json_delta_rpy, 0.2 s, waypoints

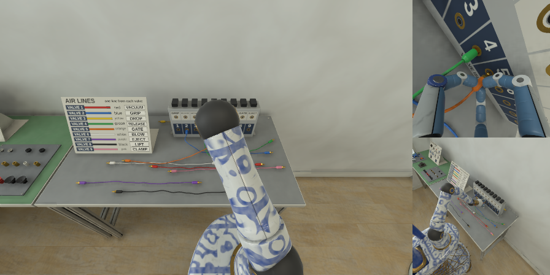R 664 109 914, 76 2 -65, 35 -86 38, 11, tips 0 -15 131, 10 5 131, -12 6 132. Base. Head 0 48. Camera 19 151 1595, 67 0 -74, 0 -100 0

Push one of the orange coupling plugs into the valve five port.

{"arm": {"position": {"x": 6.3, "y": 0.1, "z": 3.1}, "rotation": {"roll": 0.0, "pitch": -2.0, "yaw": 0.0}, "grip": 0.00, "thumb": {"thumb_x": 0.0, "thumb_y": 7.0, "thumb_z": -3.0}, "index": {"index_x": -7.0, "index_y": -4.0, "index_z": -5.0}, "middle": {"middle_x": 10.0, "middle_y": -5.0, "middle_z": -6.0}}, "base": {"forward": -0.1, "left": 0.0, "turn_left": 0.0}, "head": {"pan": -0.1, "tilt": 0.0}}
